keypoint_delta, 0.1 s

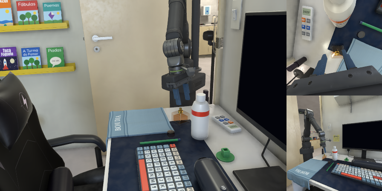R 153 347 903, 17 98 -6, -74 9 -66, 50. Camera 464, -2 33 94, 100 5 0

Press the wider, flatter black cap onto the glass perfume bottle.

R475511455491503502487501507
